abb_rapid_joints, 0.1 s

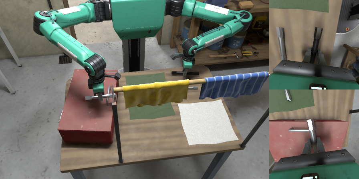R joints 116 39 -114 85 -70 85 -49, 660 -263 198, 1 -1 -100, 100 1 1, 20. L joints 85 63 -97 135 80 -84 -28, 402 256 22, 0 1 -100, -98 17 0, 22. Torso joints 558. Base. Camera 1380 -193 1091, -63 9 -77, 14 99 0
T_ROB_R: MoveAbsJ [116.3,39.2,-114.2,85.2,-70.1,85.0,-49.4], vmax, fine, tool0;
T_ROB_R: g_MoveTo 20.5;
T_ROB_L: MoveAbsJ [85.0,63.2,-97.2,134.9,79.6,-83.6,-27.6], vmax, fine, tool0;
T_ROB_L: g_MoveTo 21.6;
Set_torso [557.7];
Set_base [0.0,0.0,0.0];

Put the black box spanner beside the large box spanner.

T_ROB_R: g_MoveTo 14.9;
T_ROB_L: MoveAbsJ [86.9,61.2,-95.3,134.3,82.8,-85.6,-26.4], vmax, fine, tool0;
T_ROB_L: g_MoveTo 15.7;
Set_base [-0.2,0.0,0.0];
